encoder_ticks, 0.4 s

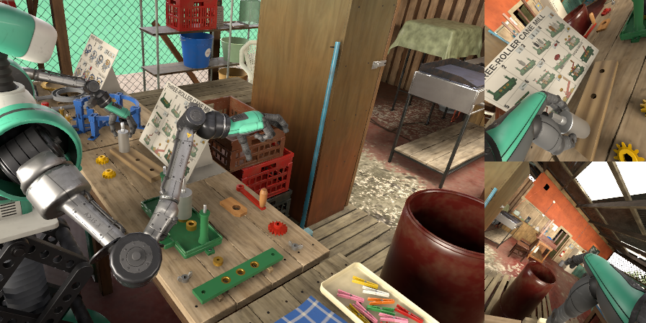R joints 30 55 -10 127 13 -74 47, 553 -332 384, 61 -19 -77, 74 -21 64, 96, tips 15 -12 123, 24 105 124, 6 106 125, -10 40 66, -21 39 60. L joints 42 86 -58 94 107 -38 -35, 466 432 101, 1 0 -100, -87 50 -1, 41, tips 15 -20 124, 24 -77 125, 6 -76 125, -10 -40 66, -21 -39 60. Torso joints 309. Base. Camera -82 -997 840, 56 66 -49, 79 -61 8
2395,2669,1935,3488,2198,1206,2586,96,15,-12,123,24,105,124,6,106,125,-10,40,66,-21,39,60,2527,3022,1392,3116,3260,1620,1648,41,15,-20,124,24,-77,125,6,-76,125,-10,-40,66,-21,-39,60,309,0,0,2048

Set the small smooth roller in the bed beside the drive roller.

2395,2669,1934,3488,2198,1206,2585,96,15,-12,123,24,106,124,6,106,125,-10,41,66,-21,39,61,2527,3023,1392,3116,3261,1621,1647,21,20,-66,105,21,-53,119,5,-54,117,-10,-40,63,-20,-39,57,309,0,0,2048
